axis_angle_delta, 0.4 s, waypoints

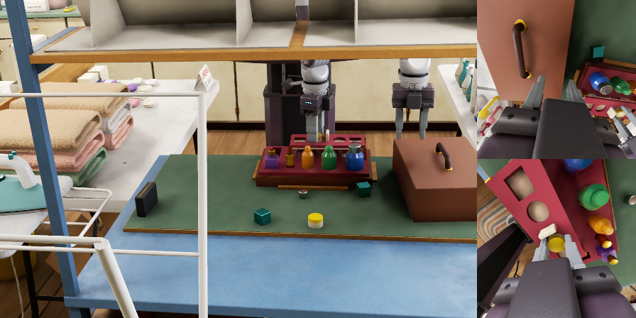R 357 82 107, 0 0 -100, 95 -30 0, 33. L 466 322 158, 0 0 -100, -1 -100 0, 45. Base. Camera 1955 171 750, -90 -17 -40, -16 98 -6

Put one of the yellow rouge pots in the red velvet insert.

right position: 0.0 -0.1 0.1; gripper: 4.8
left position: 0.0 0.0 0.0; rotation: 0.45 -0.88 -0.16 0.1
base: 0.0 0.0 0.0
